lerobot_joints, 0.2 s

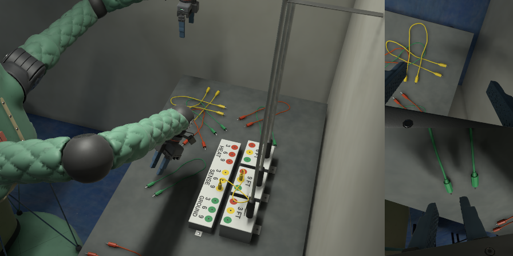R joints 111 0 -118 94 -55 89 26, 612 154 73, -29 -41 -87, 82 -57 0, 31. L joints -32 87 59 105 94 -116 14, 539 720 302, 0 0 -100, 0 100 0, 110. Torso joints 509. Base. Camera 1032 -835 1249, -21 71 -68, 95 30 1
{"right_j1.pos": 110.6, "right_j2.pos": 0.1, "right_j3.pos": -117.6, "right_j4.pos": 94.2, "right_j5.pos": -55.2, "right_j6.pos": 89.1, "right_j7.pos": 25.5, "right_grip.pos": 28, "left_j1.pos": -31.9, "left_j2.pos": 86.9, "left_j3.pos": 58.5, "left_j4.pos": 105.2, "left_j5.pos": 94.2, "left_j6.pos": -116.1, "left_j7.pos": 13.9, "left_grip.pos": 100, "t1.pos": 509.1, "forward.pos": 0.0, "left.pos": 0.0, "turn_left.pos": 0.0}

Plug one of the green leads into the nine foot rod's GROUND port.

{"right_j1.pos": 110.0, "right_j2.pos": -0.6, "right_j3.pos": -118.4, "right_j4.pos": 93.7, "right_j5.pos": -54.9, "right_j6.pos": 90.5, "right_j7.pos": 25.1, "right_grip.pos": 28, "left_j1.pos": -31.9, "left_j2.pos": 87.0, "left_j3.pos": 58.5, "left_j4.pos": 105.1, "left_j5.pos": 94.2, "left_j6.pos": -116.1, "left_j7.pos": 13.8, "left_grip.pos": 100, "t1.pos": 509.0, "forward.pos": -0.1, "left.pos": 0.0, "turn_left.pos": 0.0}
